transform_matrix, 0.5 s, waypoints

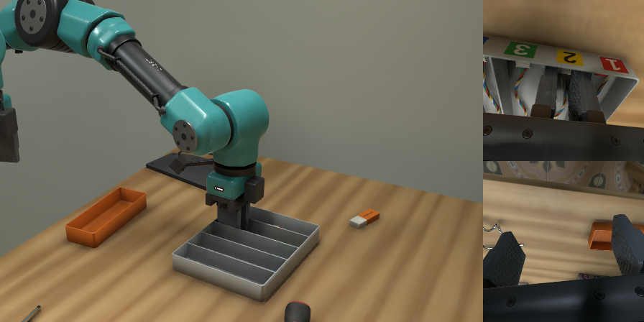R 424 -194 970, 0 0 -100, 0 100 0, 94. L 779 -76 842, -1 0 -100, 37 93 0, 16. Camera 918 -955 1352, -13 91 -40, 99 15 2
right matrix: -1.000 0.000 0.000 0.424 0.000 1.000 0.000 -0.194 0.000 0.000 -1.000 0.970; gripper: 0.094
left matrix: -0.930 0.367 -0.011 0.779 0.367 0.930 -0.001 -0.076 0.010 -0.005 -1.000 0.842; gripper: 0.016

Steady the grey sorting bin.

right matrix: -1.000 0.000 0.000 0.425 0.000 1.000 0.000 -0.194 0.000 0.000 -1.000 0.969
left matrix: -0.930 0.367 -0.010 0.779 0.367 0.930 -0.002 -0.076 0.009 -0.005 -1.000 0.853; gripper: 0.012
